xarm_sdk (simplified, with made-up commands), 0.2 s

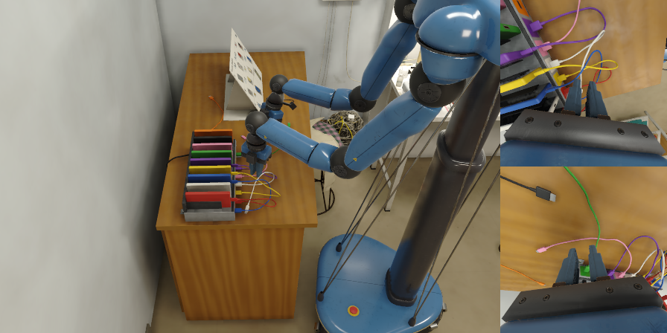R 524 -276 843, 19 17 -97, -65 76 0, 22. L 519 2 886, 1 -2 -100, -94 33 -2, 14. Base. Camera 342 1067 1915, 13 -72 -68, -99 -17 -1
right.set_servo_cartesian([523.7, -275.7, 843.3, 179.9, 14.9, -139.7])
right.set_gripper_position(197)
left.set_servo_cartesian([519.3, 1.9, 885.7, -178.9, -1.1, -109.3])
left.set_gripper_position(125)
base.move(0.0, 0.0, 0.0)

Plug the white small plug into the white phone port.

left.set_servo_cartesian([528.4, 19.3, 879.3, -179.6, -4.9, -101.8])
base.move(0.1, 0.0, 0.0)
